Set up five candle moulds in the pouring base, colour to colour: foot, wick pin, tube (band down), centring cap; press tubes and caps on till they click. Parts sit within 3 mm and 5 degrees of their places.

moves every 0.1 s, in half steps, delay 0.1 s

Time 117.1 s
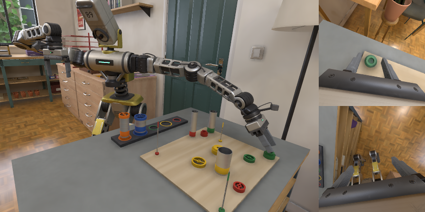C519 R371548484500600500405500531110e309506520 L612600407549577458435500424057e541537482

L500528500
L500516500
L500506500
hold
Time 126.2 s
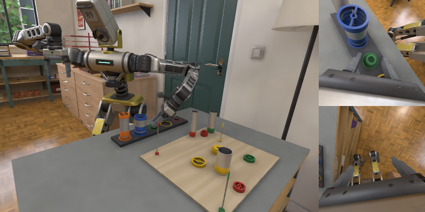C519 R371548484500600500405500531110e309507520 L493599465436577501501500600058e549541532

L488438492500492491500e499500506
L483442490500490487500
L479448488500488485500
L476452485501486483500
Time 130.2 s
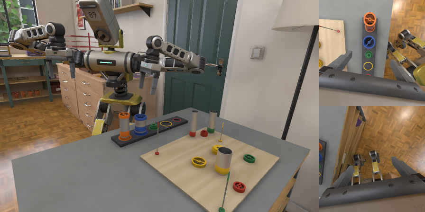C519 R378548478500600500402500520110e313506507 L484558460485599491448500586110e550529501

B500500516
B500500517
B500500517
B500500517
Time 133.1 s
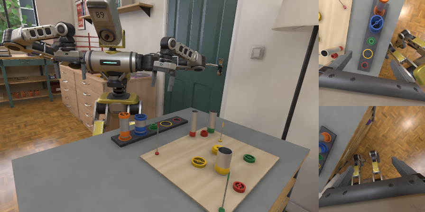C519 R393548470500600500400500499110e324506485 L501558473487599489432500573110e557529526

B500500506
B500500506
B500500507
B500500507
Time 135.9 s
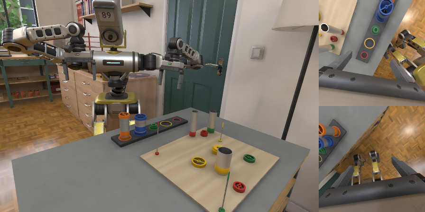C519 R406548465500600500401500483110e335506469 L512558487489599487421500561110e559529548

B500500504
B500500503
B500500503
B500500503
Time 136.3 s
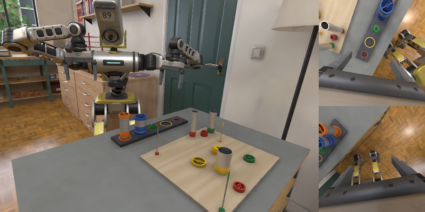C519 R407548465500600500402500482110e336506468 L513558487489599487420500560110e559529549

hold
B500500501
hold
B500500501
B500500505
B500500511
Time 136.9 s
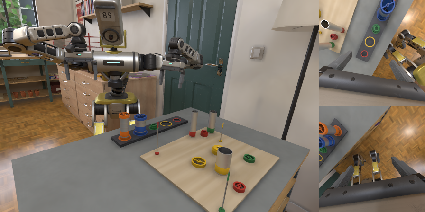C519 R408548465500600500402500481110e337506467 L513558488490599486420500560110e559529551

B500500518
B500500524
B500500531
B500500538
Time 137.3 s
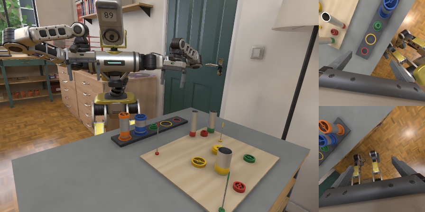C519 R413548464500600500403500475110e343506460 L517558493490599486416500555110e558529560

L502500501 B500500544
R502500501 B500500550
B500500556
L499500502 B500500561
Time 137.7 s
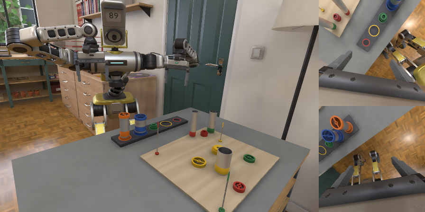C519 R425548463500600500408500462110e358506448 L524558507493599485409500542110e555529580

B500500565
B500500568
B500500572
B500500576
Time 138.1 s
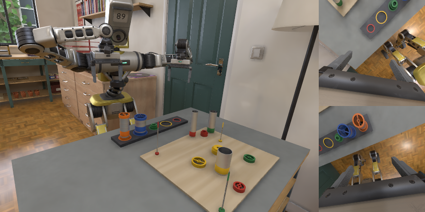C519 R443548464500600500417500444110e380506436 L530558528496599483403500523110e545529606

B500500579
B500500580
B500500581
B500500582
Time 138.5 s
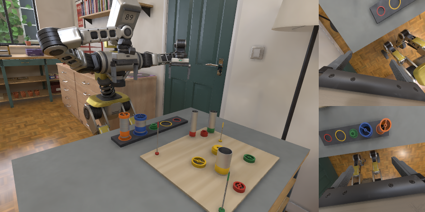C519 R463548471500600500434500425110e409506428 L532558553500599483400500498110e527529634

R502500501 B500500582
B500500582
B500500581
B500500579
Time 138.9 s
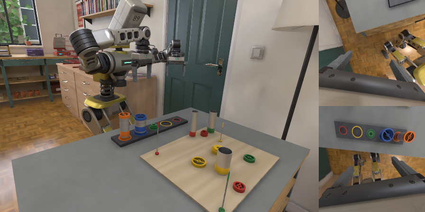C519 R482548482500600500455500411110e441506427 L527558580504599483404500473110e502529656

B500500576
B500500573
B500500570
B500500567
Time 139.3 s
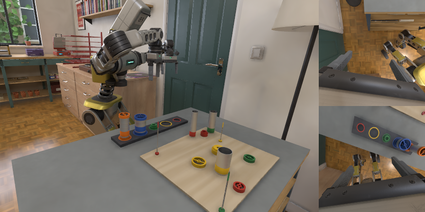C519 R495548497500600500477500403110e468506433 L517558602508598485413500452110e476529670

B500500562
R499500497 B500500557
B500500552
B500500546
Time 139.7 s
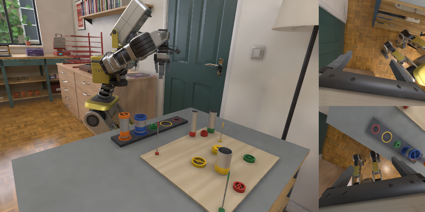C519 R504548510500600500495500400110e487506442 L505558618511598487423500436110e453529677

B500500540
B500500533
B500500527
L503500499 B500500520
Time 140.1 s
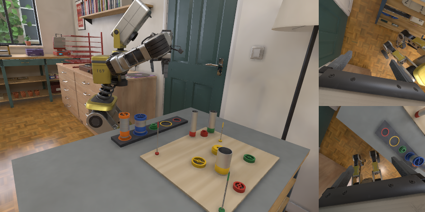C519 R508548519500600500507500400110e498506449 L497558626512599488431500427110e439529679

B500500513
B500500506
hold
hold
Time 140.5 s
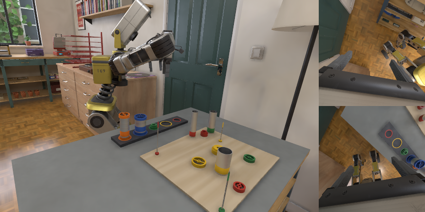C519 R509548522500600500510500401110e501506451 L494558629513599488434500425110e436529679

R501490498500502500500
R502482496500504500500
R503480493500510500500
R507482485500518500500
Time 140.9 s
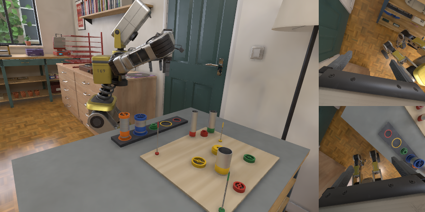C519 R509546521500600500508500400110e500505451 L494558629513599488434500425110e436529679

R509488480500524500500
R512494475500530500500
R515500472500534500500
R515506472500536500500
